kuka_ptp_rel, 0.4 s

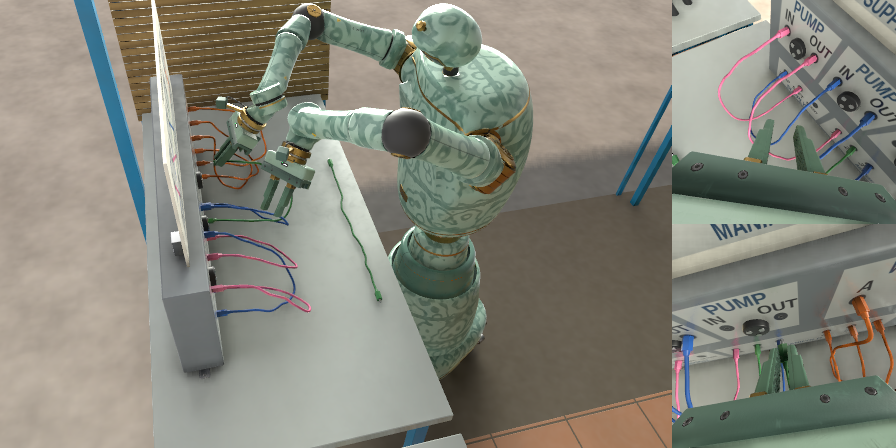R joints 122 15 -115 86 -126 71 -121, 650 -61 209, 64 0 -77, 1 -100 0, 12. L joints 139 18 -128 104 -121 93 -90, 558 173 234, 49 41 -77, 64 -77 0, 29. Torso joints 299. Base. Camera 690 1123 1157, -20 -67 -71, -97 26 3

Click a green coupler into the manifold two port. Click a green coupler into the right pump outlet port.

R: PTP_REL {A1 -2.39, A2 -2.16, A3 0.29, A4 -8.23, A5 2.39, A6 -1.93, A7 -4.73}
R: GRIP(0.0)
L: PTP_REL {A1 0.03, A2 0.03, A3 0.00, A4 0.06, A5 -0.01, A6 0.01, A7 0.03}
